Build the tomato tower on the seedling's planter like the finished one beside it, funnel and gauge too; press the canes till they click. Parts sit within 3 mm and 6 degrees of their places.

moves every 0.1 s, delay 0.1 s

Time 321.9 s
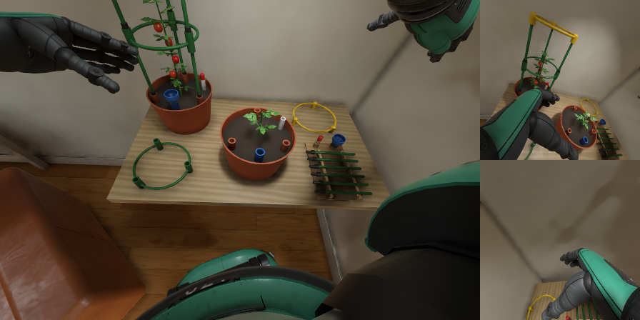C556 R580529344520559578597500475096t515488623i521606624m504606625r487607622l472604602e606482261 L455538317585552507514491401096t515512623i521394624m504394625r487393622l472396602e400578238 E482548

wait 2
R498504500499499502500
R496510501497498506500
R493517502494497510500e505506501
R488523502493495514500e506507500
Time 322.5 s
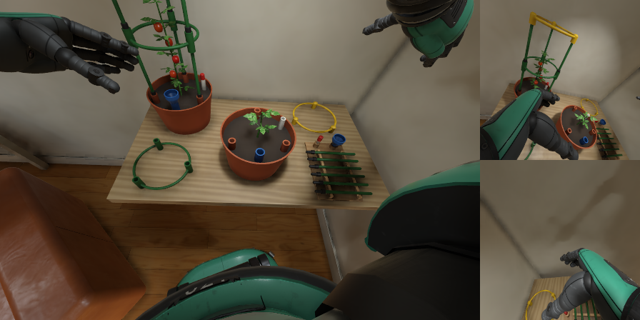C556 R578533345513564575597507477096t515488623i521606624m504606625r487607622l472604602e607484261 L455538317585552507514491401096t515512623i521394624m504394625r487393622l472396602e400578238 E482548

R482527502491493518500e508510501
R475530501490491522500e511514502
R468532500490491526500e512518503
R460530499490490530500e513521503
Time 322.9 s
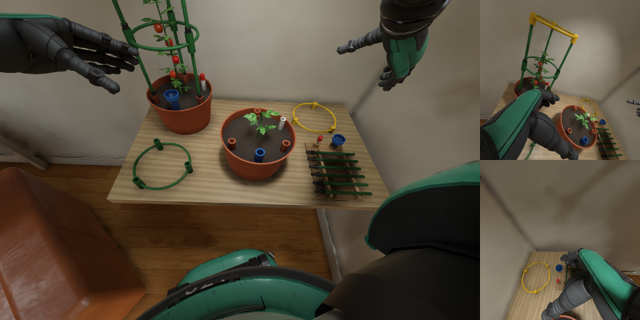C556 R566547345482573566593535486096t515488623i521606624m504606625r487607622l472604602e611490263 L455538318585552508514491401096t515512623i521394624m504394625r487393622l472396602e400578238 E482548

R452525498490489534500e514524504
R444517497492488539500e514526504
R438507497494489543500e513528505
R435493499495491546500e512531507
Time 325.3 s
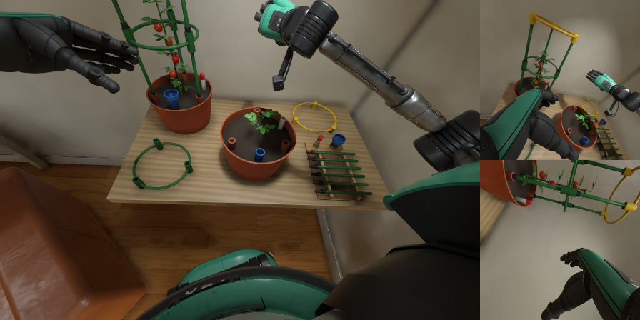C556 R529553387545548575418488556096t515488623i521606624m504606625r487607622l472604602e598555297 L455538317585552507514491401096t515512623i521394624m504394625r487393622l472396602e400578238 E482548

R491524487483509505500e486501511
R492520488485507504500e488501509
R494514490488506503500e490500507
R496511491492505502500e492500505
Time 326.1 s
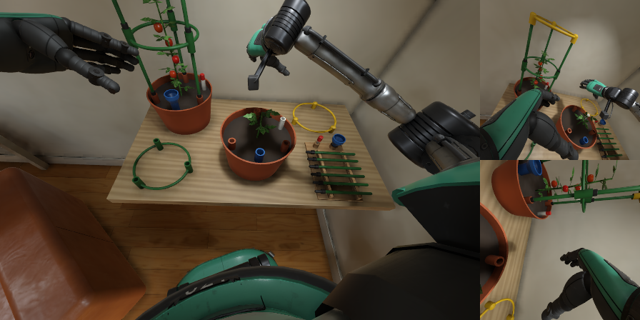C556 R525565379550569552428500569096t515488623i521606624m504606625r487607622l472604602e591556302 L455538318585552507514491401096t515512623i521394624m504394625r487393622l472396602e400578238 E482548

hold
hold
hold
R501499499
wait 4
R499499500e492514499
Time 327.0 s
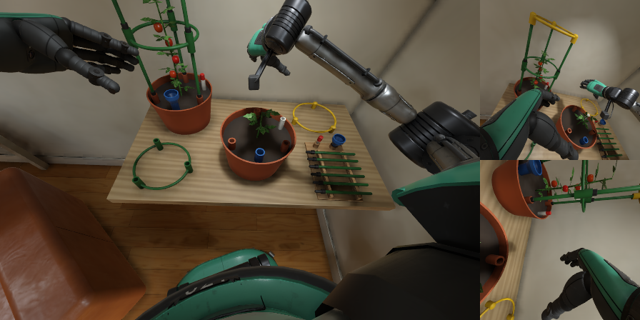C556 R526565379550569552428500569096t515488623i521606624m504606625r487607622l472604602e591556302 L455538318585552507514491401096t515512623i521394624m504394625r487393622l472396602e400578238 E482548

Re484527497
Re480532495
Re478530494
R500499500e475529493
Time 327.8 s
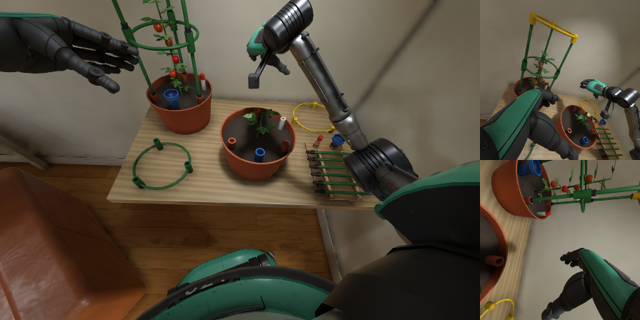C556 R525564379550570552428500569096t515488623i521606624m504606625r487607622l472604602e571579296 L455538317585552507514491401096t515512623i521394624m504394625r487393622l472396602e400578238 E482548

hold
hold
hold
B497498497
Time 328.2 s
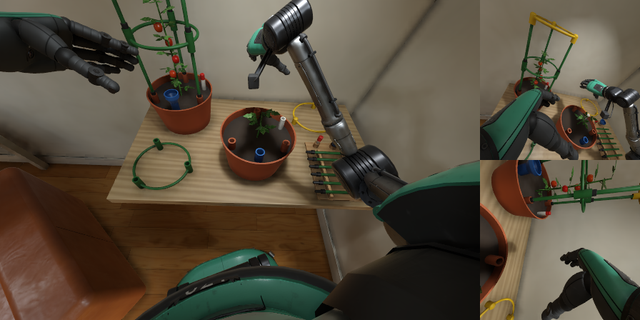C556 R526564379550569552428500569096t515488623i521606624m504606625r487607622l472604602e571580296 L455538317585552507514491401096t515512623i521394624m504394625r487393622l472396602e399578238 E482548

B489492489
B479485478
B469479469
B462474463
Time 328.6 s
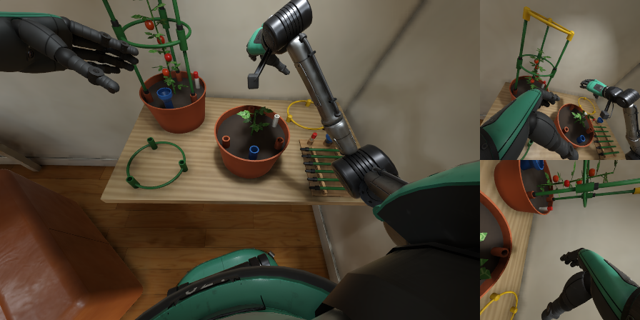C556 R526565379551569551428501569096t515488623i521606624m504606625r487607622l472604602e572579295 L455538317586551507514491401096t515512623i521394624m504394625r487393622l472396602e401578237 E482548

B459472459
B459472459
B463474462
B469479468
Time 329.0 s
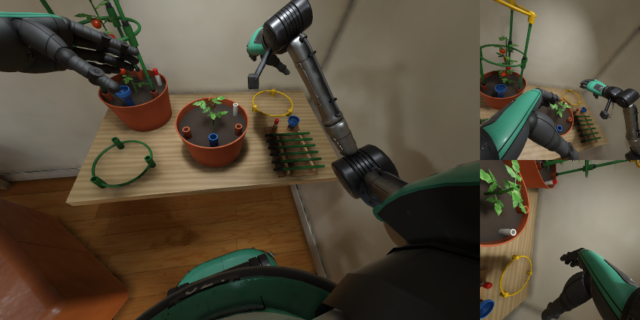C556 R525564379550570552428500569096t515488623i521606624m504606625r487607622l472604602e573580294 L455538317585552507514491401096t515512623i521394624m504394625r487393622l472396602e401578238 E482548

B478485476
B488491487
hold
hold
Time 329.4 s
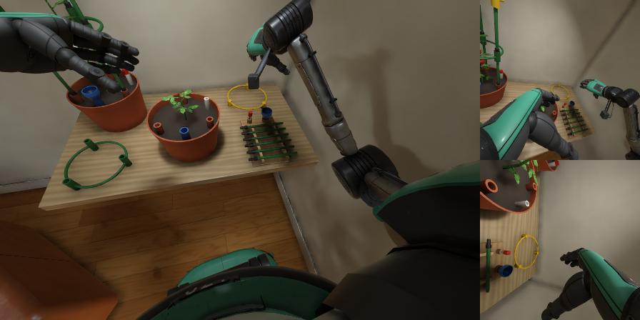C555 R525564379550570552428500569096t515488623i521606624m504606625r487607622l472604602e570580297 L455538318585552508514492401096t515512623i521394624m504394625r487393622l472396602e399578239 E482548

hold
hold
hold
hold
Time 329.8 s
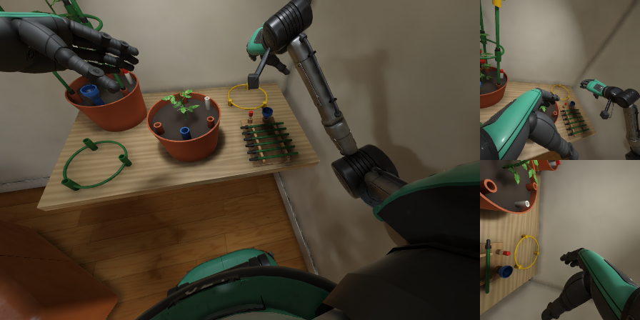C556 R525564379550569552428500569096t515488623i521606624m504606625r487607622l472604602e571579296 L455538317585552507514491401096t515512623i521394624m504394625r487393622l472396602e400578238 E482548

hold
hold
hold
hold
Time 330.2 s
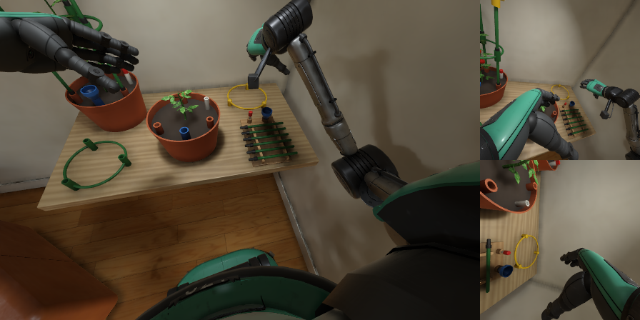C556 R525564379550569552428500569096t515488623i521606624m504606625r487607622l472604602e571580296 L455538317585552507514491401096t515512623i521394624m504394625r487393622l472396602e400578238 E482548

R500503500 L500503500
R500511500e502509502 L500510501e491504496
R500518500499500500500e503518505 L499517501e484509496
R500520501e502521507 L499519501e484512499
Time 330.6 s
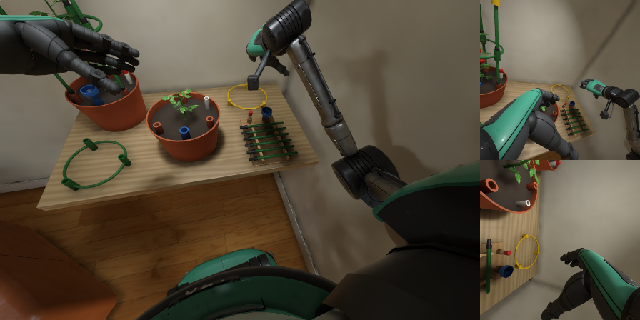C556 R525565379550569552428500569096t515488623i521606624m504606625r487607622l472604602e571580296 L455539317585552508514492401096t515512623i521394624m504394625r487393622l472396602e398577236 E482548

R500510501e502514506 L500511500e487506499
R501500499501500500500e502504504 L501501498e490498497
Le495495497
hold
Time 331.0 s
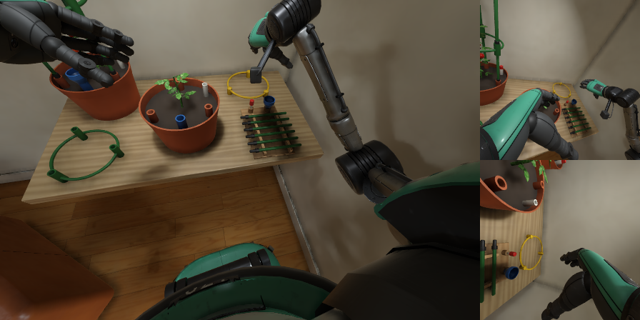C558 R527563375550570551428501569096t515488623i521606624m504606625r487607622l472604602e574578294 L456536314585552507514491401096t515512623i521394624m504394625r487393622l472396602e394572232 E482548

hold
hold
E502497
E511479
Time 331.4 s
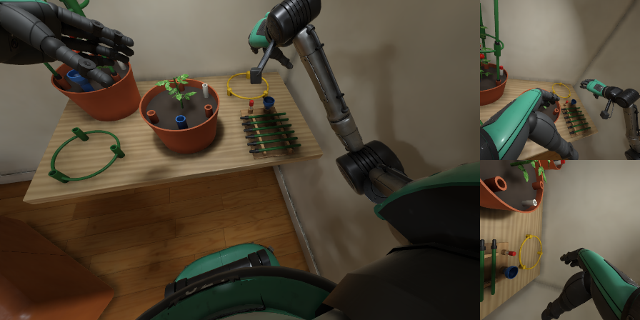C558 R527563375550569552428500569096t515488623i521606624m504606625r487607622l472604602e574578295 L456537314585552507514491401096t515512623i521394624m504394625r487393622l472396602e393572232 E482548

E525449
E539419
E547402
E545408
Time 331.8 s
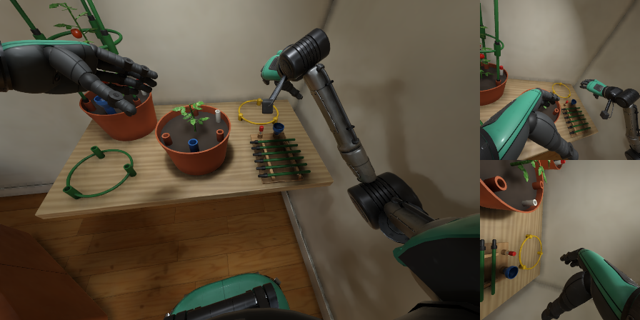C545 R543567369555570546436500577096t515488623i521606624m504606625r487607622l472604602e581583284 L466541315586552498503491400096t515512623i521394624m504394625r487393622l472396602e394576241 E488535

E532434
hold
hold
hold
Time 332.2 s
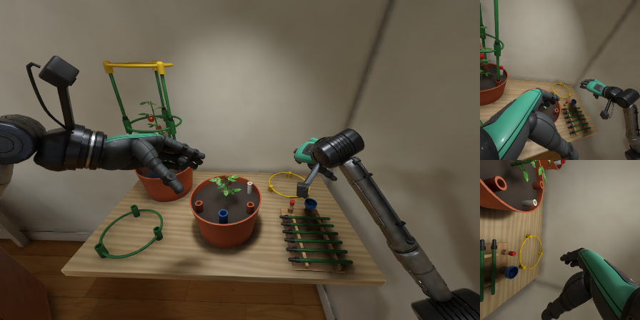C529 R561574360561570538446500584096t515488623i521606624m504606625r487607622l472604602e587589270 L478547317585552487490491401096t515512623i521394624m504394625r487393622l472396602e397583252 E496519

hold
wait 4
Ri501500500r500487501l500497502
Ri502500500m501500500r500460494l502476507
Rm502500500r502439468l506444494
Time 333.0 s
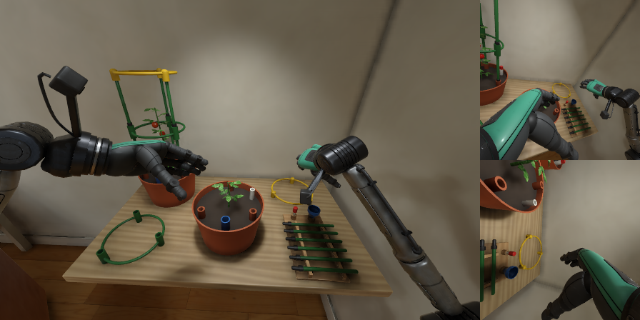C529 R562574359561570538447500585096t515488623i522606624m504606625r487600622l472603603e588589270 L478547317584552486489491401096t515512623i521394624m504394625r487393622l472396602e397583253 E496519

Ri502500500m502500500r503448451l507438465
Rr502474452l504460454
Rr501494473l502489463
Rl501500487
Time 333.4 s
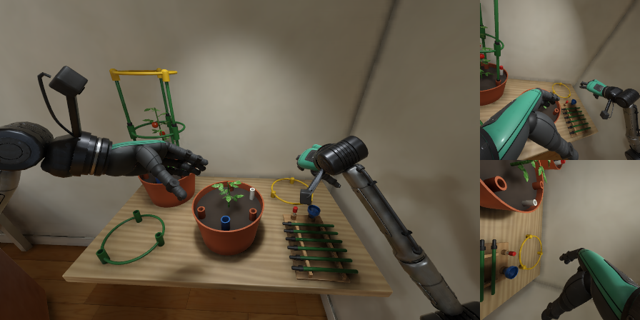C529 R562574359561570538447500585096t515488623i524605624m506606625r490540572l478537569e588589270 L478547317584552486489491401096t515512623i521394624m504394625r487393622l472396602e397583253 E496519

Rt500501500i500497501m500499500r500500497l501501494 Lt500499500i500501500m500501500r500501500l500501500
R501505501t500506501i500490501m500493500 L500500500502500501500t500498501r500504500l500503501
R502512503t500511501i500485501m500488500 L499500500504501503500t500484504i500508503m500505501l500502501
R504525507t500514501i500488500m500488500 L496501502508502505500t500498501i500502501m500503500l500503502
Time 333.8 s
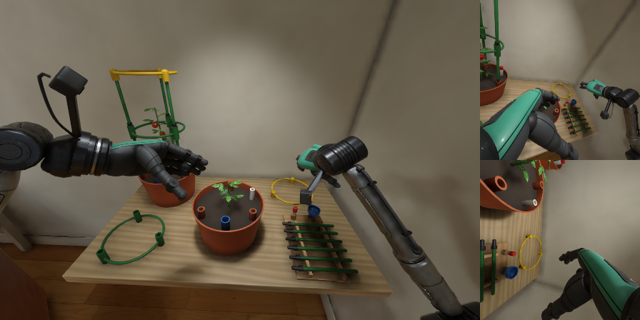C529 R562575360561570538447500585094t515491624i524598626m506602625r490540566l479539560e588590269 L478548317584553487489493401096t515510623i521396624m504395625r488396622l472398603e397583253 E496519

R507537511t500513500i500490500m500488500 L492502506512504507500
R509546513t500507500i500496500m500490500 L485505510515504509500l500501501
R509550513t500506500i500496500m500495500 L479508513516504510500l500499499
R509551513t500503500i500501500m501500500 L475511516516505510500
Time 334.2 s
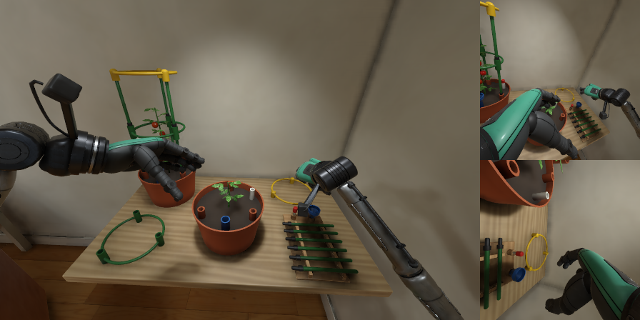C529 R565592365561570538447501585067t515505624i524587626m506588625r490540566l479539560e589594262 L473549321577564494484510402095t515508624i521398625m504397625r488397622l472399604e395582250 E496519

R509550514501500500500t500512500i500496500m500497500r500500499l500500499 L473511518516505509500
R508548514t500501500i500500499m500499500r501500500l500501500 L471512519516504509500
R508545512t500509500i500494500m500494500r500500499l500500499 L470513520517504510500
R506534509t500496500i500501500m500499500r500500501l500500501 L470513521517504510500
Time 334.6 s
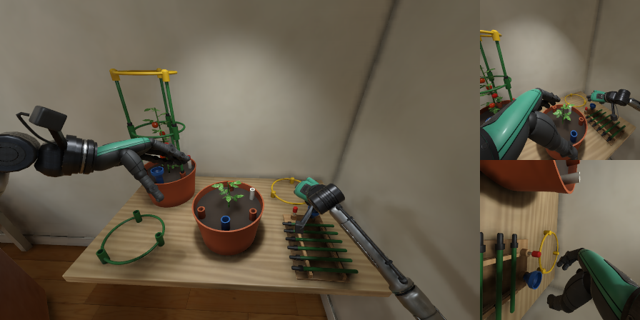C529 R569614371561569538447500585058t515512624i524585625m506586625r490540566l479539559e588597258 L461555329567574506475531408096t515509624i521398625m504397625r488397622l473402605e393583246 E496519

R503520506 L469513521516504510500
R501509503 L469514521516504510500
R500503500t500497500m500501500 L470514520517505510500
L472514518517505510500
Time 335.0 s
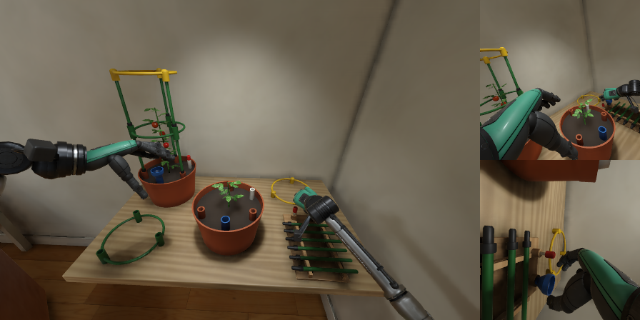C529 R570622373561569538447500585061t515509624i524585625m506585625r490540566l478539560e587598258 L447561339556580522463548420096t515509624i521398625m504397625r488397622l473402605e393584244 E496519

L475513517516504510500
L480510513516504510500
L486507509515504509500
L491505505511503507500
